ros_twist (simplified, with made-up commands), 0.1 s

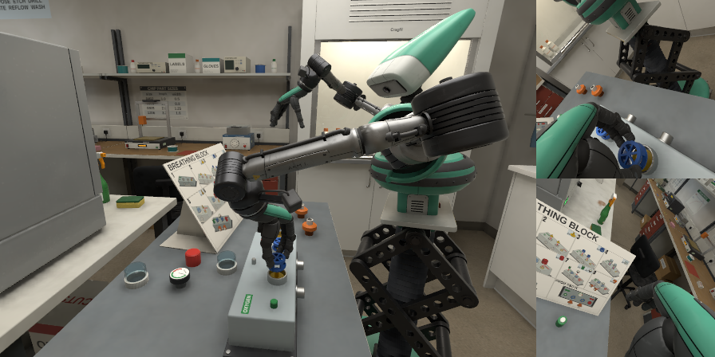R 429 40 358, 0 0 -100, 100 0 0, 96, tips 15 -12 123, 21 106 124, 4 106 125, -13 107 122, -28 104 102. L 229 508 132, -2 -3 -100, 13 99 -3, 29, tips 15 -23 124, 24 -66 126, 6 -67 125, -10 -42 56, -22 -42 51. Base. Camera 17 945 438, 46 -85 -28, -88 -48 1

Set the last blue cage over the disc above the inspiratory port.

right_twist: {linear: {x: 0.000, y: 0.000, z: 0.000}, angular: {x: 0.00, y: 0.00, z: 0.00}}
right_gripper: {position: 0.096}
right_thumb: {thumb_x: 0.000, thumb_y: 0.000, thumb_z: 0.000}
right_index: {index_x: 0.000, index_y: 0.000, index_z: 0.000}
right_middle: {middle_x: 0.000, middle_y: 0.000, middle_z: 0.000}
right_ring: {ring_x: 0.000, ring_y: 0.000, ring_z: 0.000}
right_little: {little_x: 0.000, little_y: 0.000, little_z: 0.000}
left_twist: {linear: {x: -0.006, y: -0.003, z: -0.012}, angular: {x: 0.04, y: 0.09, z: 0.00}}
left_gripper: {position: 0.014}
left_thumb: {thumb_x: 0.000, thumb_y: 0.000, thumb_z: 0.000}
left_index: {index_x: 0.000, index_y: 0.000, index_z: 0.000}
left_middle: {middle_x: 0.000, middle_y: 0.000, middle_z: 0.000}
left_ring: {ring_x: 0.000, ring_y: 0.000, ring_z: 0.000}
left_little: {little_x: 0.000, little_y: 0.000, little_z: 0.000}
cmd_vel: {linear: {x: 0.000, y: 0.000}, angular: {z: 0.00}}
